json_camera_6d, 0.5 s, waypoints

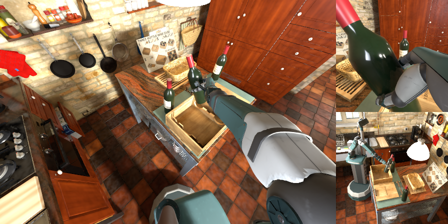R 170 -151 646, -43 -6 90, 67 -70 27, 69, tips 14 8 125, 20 94 128, 3 90 125. Base. Head 75 55. Camera 1641, 0 -57 -82
{"arm": {"position": [0.170, -0.151, 0.646], "rotation": [-0.609, -0.716, -0.342, 0.666, -0.696, 0.269], "gripper": 0.069, "thumb": [0.014, 0.008, 0.125], "index": [0.020, 0.094, 0.128], "middle": [0.003, 0.090, 0.125]}, "base": [0.000, 0.000, 0.000], "head": [1.307, 0.961]}

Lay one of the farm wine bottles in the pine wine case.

{"arm": {"position": [0.187, -0.130, 0.634], "rotation": [-0.807, -0.565, -0.169, 0.509, -0.812, 0.284], "gripper": 0.054, "thumb": [0.020, 0.042, 0.118], "index": [0.020, 0.081, 0.130], "middle": [0.004, 0.076, 0.123]}, "base": [0.000, 0.000, 0.000], "head": [1.304, 0.960]}
